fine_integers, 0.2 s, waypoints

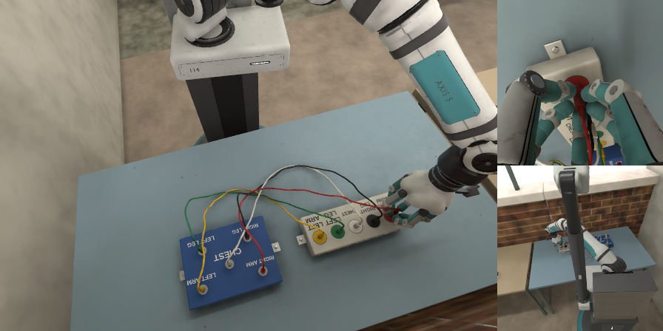R 581 432 894, 13 -21 -97, 49 -84 25, 19, tips 0 -21 144, 14 -4 145, 9 13 144, -10 13 143, -15 -4 145. Base. Camera 731 74 1522, -46 0 -89, 9 99 -5
58072,43174,89368,28014,7623,1121,1925,0,-2124,14356,1440,-412,14505,885,1262,14352,-1002,1276,14347,-1514,-424,14517,0,0,0

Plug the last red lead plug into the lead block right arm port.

58155,43218,90343,30131,8184,198,2432,0,-2224,14656,1740,-612,14605,1085,1462,14652,-1102,1476,14647,-1714,-524,14617,13,7,-2
